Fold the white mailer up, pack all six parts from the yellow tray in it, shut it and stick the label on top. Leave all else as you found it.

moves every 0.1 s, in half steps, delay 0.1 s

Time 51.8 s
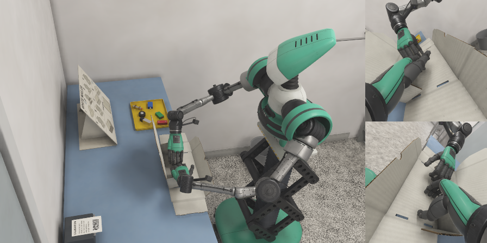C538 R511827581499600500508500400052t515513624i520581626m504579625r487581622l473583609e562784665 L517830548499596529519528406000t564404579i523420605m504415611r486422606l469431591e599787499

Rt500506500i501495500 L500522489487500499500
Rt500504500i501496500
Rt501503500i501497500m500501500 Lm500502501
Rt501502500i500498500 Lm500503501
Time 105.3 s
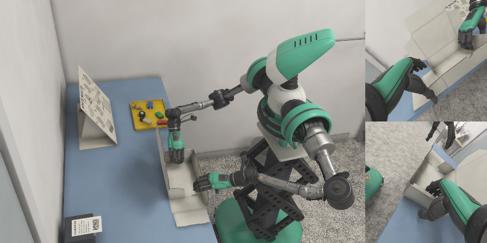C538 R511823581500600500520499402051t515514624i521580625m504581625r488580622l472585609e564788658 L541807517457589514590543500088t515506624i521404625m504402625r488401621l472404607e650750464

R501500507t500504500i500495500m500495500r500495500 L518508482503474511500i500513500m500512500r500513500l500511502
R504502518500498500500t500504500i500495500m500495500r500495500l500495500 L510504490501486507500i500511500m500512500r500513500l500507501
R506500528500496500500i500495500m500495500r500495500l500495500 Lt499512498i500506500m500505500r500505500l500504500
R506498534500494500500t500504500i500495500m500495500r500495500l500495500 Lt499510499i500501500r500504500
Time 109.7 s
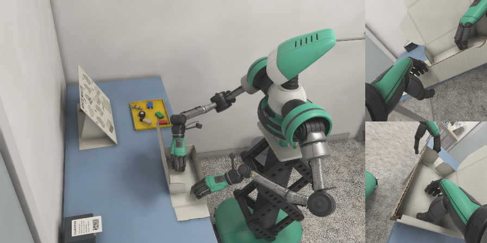C538 R514827573499600500508500400067t515506624i521587625m504588625r488588622l473586610e566791656 L538823529465593509592532524056t515489624i521418625m504418625r488417621l472415609e646780476

L485490547499502479500t501489499i500507500m500503500r500507500l500507500e442528524
L492496545497500489500t501478496i500513499m500506499
L496498541496498493500t502471492i500518497m500509498r500506500l500506500
L500500534497498492500t502470490i500520496m501512498r500506500l500506500
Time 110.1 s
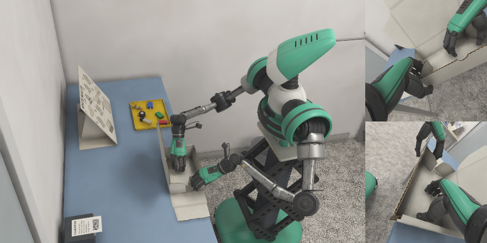C538 R514827573499600499508500400067t515506624i521588625m504588625r488588622l473586610e566791656 L536821538479597509596519522033t516472622i520426625m504423625r488424621l472422609e633785480

Rm499502501 L500498531497496492500t504473489i500518495m501510498
Rm500502501 L500498528499494490500t505479492i500511497
R503520503t500503500 L501496527497492489500t505481492i500513496m500509498r500506500l500506500
L501496524i500515495m500508499r500508500l500508500
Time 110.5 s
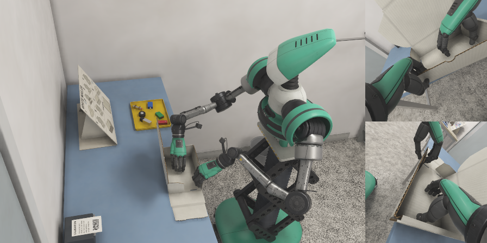C538 R514827573499600499508499400068t514504624i521588625m503586625r488588622l473586610e566791656 L537821543486599507596512526005t514456618i521439623m505434622r488429621l472427609e628790486

Rt502506500i500501500m500505501 Lt505484493i500515496
L496500496503504503500t502493497i500506498m500499500r500499500l500499500
Rt503507501m500506501 L493502476504508510500t500498499i499502499m500498500r500496500l500496500
L493504462506508514500t500498499i499500499m500497500r500495500l500495500
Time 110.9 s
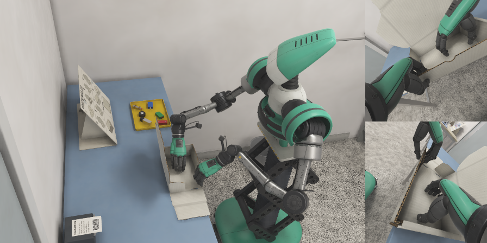C538 R514827574499600499508499400068t513504624i521588625m504586625r488588622l473586610e566791657 L537821544486599507596511526003t515457620i521439624m505439622r488434622l472432609e626791488

Rt504507501m501505501 L496504451506506514500t499497498i499502499m500499500r500498500l500498500
L498504445506504511500t499498499i500501500m500499500r500498500l500498500
Ri500499500 L500504443504504510500t499498499i500499500m500498500r500498500l500498500
L510500434501516504500t499505500i500493500m500492501r500492500l500492500e542422441
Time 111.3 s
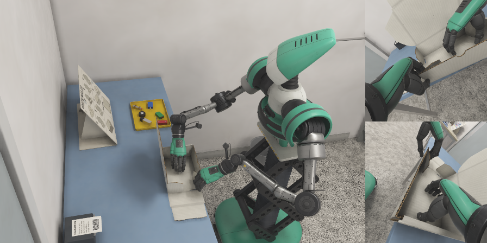C538 R514827573499600499508500400067t514507624i521588625m504590625r488588622l473586610e566791656 L537821535478597511596519522006t515458620i520438623m505437622r488431622l472429609e635785480

Rt503504500m501501501 L520492421499532499500t499522503i501484501m500484502r500487500l501490500
L515490436497528497500t500529505i501479502m500480503r500486500l500484499
L507494470t501531504i500478502m500479502r500483500l500484498
Rt503504500m501501501 L500498494500504500500t501521502i500486501l500489498
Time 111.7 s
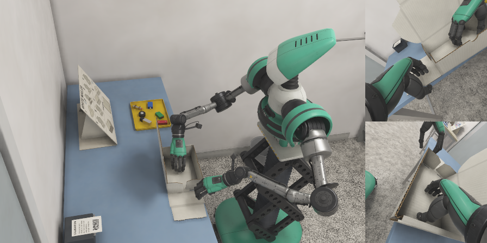C538 R514827573499600499508499400067t515506624i521587625m504589625r488588622l473586610e566791656 L540820523480597513598520505054t514485624i521417625m504415625r488414622l472411609e643766468

Lm500494500r500495500l501496499
Rm501500501
Lt500502500i500499500
Rt503504501m501499501 L497500497
L476488470494506486500
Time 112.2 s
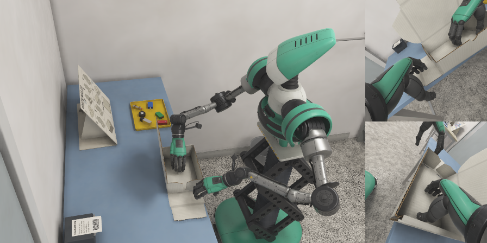C538 R514827573499600499508499400067t515506624i521587625m504589625r488588622l473587610e566791656 L540820523480597513598520505072t514496624i521410626m504409625r488409622l473407608e643766468

L448470434487516470500
Rm501499500 L421468421487516462500
L405486434489508460500
Rm501499500 L395506449487500462500
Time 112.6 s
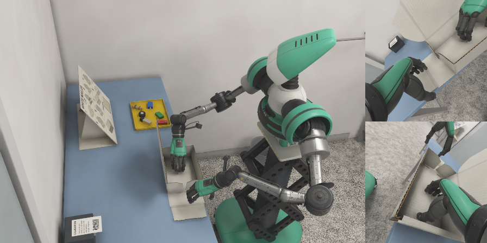C538 R514827573499600499508499400067t515506625i521587625m504589625r488588622l473587610e566791656 L532816512497600508600503497073t514497624i521409626m504409625r488409622l473407608e634765468

Rt504504500 L391518459487496465500
R504518504m500498501 L412532472489494472500
R504516504 L452544486
R507514504 L496542496
